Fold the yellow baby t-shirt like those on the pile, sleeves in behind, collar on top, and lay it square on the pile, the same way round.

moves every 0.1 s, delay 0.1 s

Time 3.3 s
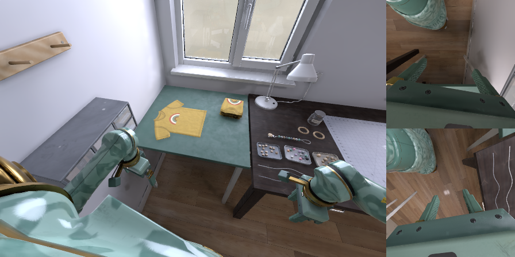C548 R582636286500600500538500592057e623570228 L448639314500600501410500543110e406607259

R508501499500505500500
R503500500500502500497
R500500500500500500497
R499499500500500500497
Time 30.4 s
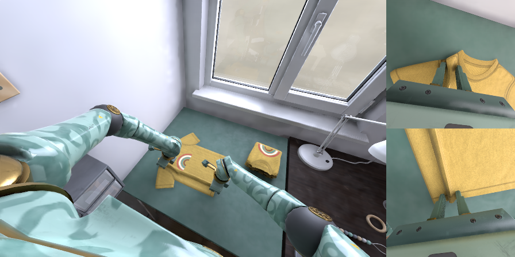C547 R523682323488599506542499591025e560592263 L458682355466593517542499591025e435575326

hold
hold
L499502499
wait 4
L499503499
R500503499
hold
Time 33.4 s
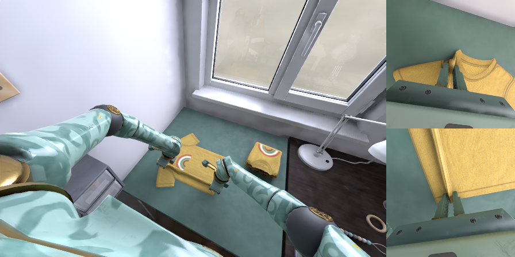C547 R523682323488599507542499591013e560593263 L458682355466593517542499591012e435575326

hold
R500503500500500500497 L499502499499500500497
hold
R500502499 L500503500
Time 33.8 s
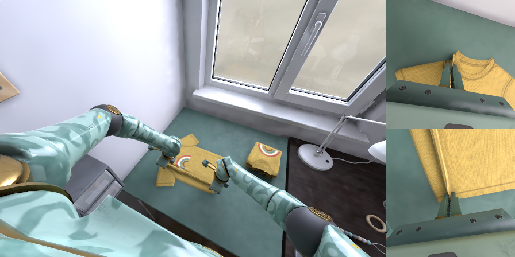C547 R523682323488599506542499591005e560592263 L458682355466593516542500591004e435575326

hold
hold
R500502499500500500490 L499502499500500500490
hold
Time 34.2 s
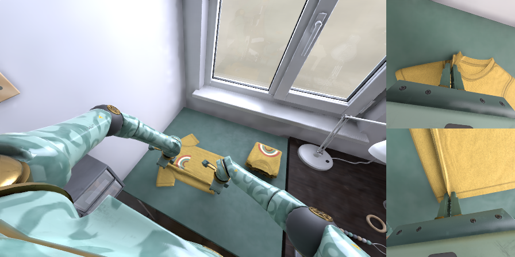C547 R523682323488599507542499591004e560593263 L458682355466593516542500591004e435575326

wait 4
L499503500
hold
R500503500
hold
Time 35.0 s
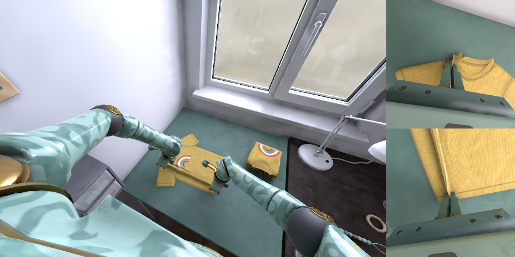C547 R523682323488599507542499591004e560593263 L458682355466593516543500590004e435575326

hold
R501502499 L500502499
R504498499 L502498498
R507493498499500501500 L505493496
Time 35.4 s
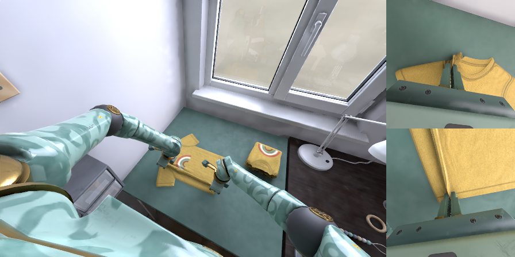C548 R524682322488599507542499591004e561593263 L459681354466593516542500591004e435574326

R511486496 L509486493
R513481494 L513481492
R515479491 L514479490
R515478489499500500500 L515478488499499500500
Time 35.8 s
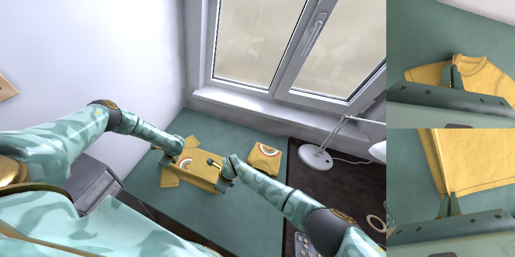C548 R529674320487599506542500591004e574591261 L463674351466593516542500591004e434570328

R515477488498500501500 L514477487
R514478487 L514477487498500501500
R514478486498500501500 L515478486
R514479485 L516479485498500501500
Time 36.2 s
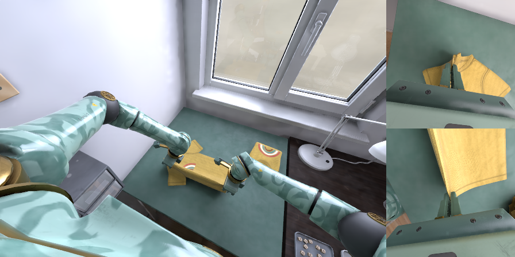C548 R535665314486599504542502591004e587587259 L470665345466593515542501591004e435565330

R515478485498500501500 L515479485
R515479485 L514478486498500501500
R514478485498500500500 L514478485498500501500
R513479485498500500500 L514479485498500501500e511487504
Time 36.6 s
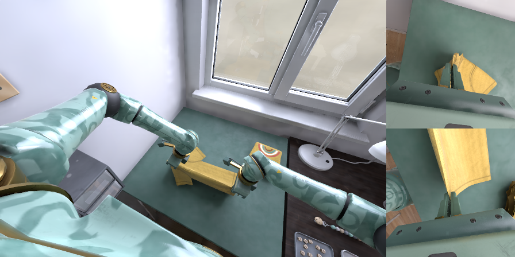C548 R542656308485599502542504590004e598582255 L476655339465593512542504591004e438560332

R513479485498500501500 L513479485498500501500e512485504
R513479484498500501500 L513478484498500501500
R512478484498500501500 L513478483498500502500
R511478483497500501500e517491488 L512478483498500502500
